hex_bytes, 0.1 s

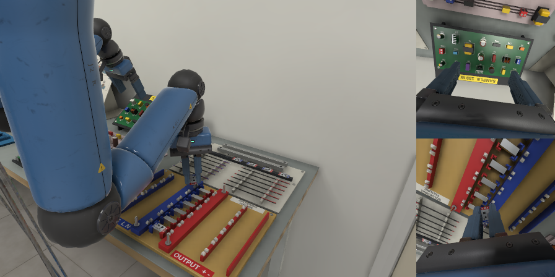R -20 353 572, 9 100 2, -99 9 -13, 16. L -255 237 929, 27 87 42, -82 -3 57, 94. Base. Camera 1223, 2 40 92, 100 -5 0

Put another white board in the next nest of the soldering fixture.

8AD89D7FD88A88C5B9DBE800800800800800800000800800800
